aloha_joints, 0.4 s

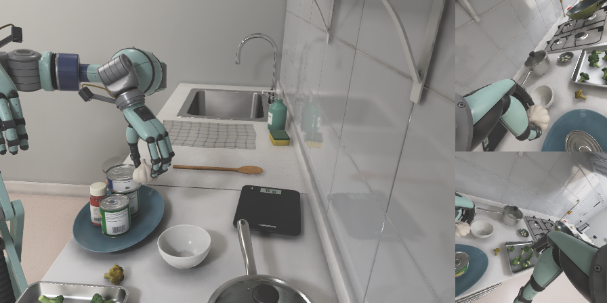R joints 113 9 -85 99 -104 95 -92, 499 73 300, 0 0 -100, 100 0 0, 96, tips 15 -12 123, 21 106 124, 4 106 125, -13 107 122. L joints 82 64 -69 114 61 -85 58, 556 312 183, -1 0 -100, -98 -18 1, 42, tips 15 -18 124, 21 -75 125, 4 -74 125, -12 -68 122. Torso joints 400. Camera 1213 -61 555, -67 63 -40, 67 74 4
[1.431, 1.109, -1.197, 1.998, 1.062, -1.484, 1.013, 0.43, 0.015, -0.018, 0.124, 0.021, -0.075, 0.125, 0.004, -0.074, 0.125, -0.012, -0.068, 0.122, 1.981, 0.164, -1.480, 1.720, -1.808, 1.656, -1.606, 1.00, 0.015, -0.012, 0.123, 0.021, 0.106, 0.124, 0.004, 0.106, 0.125, -0.013, 0.107, 0.122, 0.400]

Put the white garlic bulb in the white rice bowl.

[1.436, 0.918, -1.242, 1.644, 1.003, -1.370, 0.875, 0.28, 0.016, -0.034, 0.121, 0.020, -0.062, 0.123, 0.004, -0.069, 0.124, -0.012, -0.068, 0.122, 1.978, 0.164, -1.482, 1.723, -1.810, 1.655, -1.603, 1.00, 0.015, -0.012, 0.123, 0.021, 0.106, 0.124, 0.004, 0.106, 0.125, -0.013, 0.107, 0.122, 0.402]
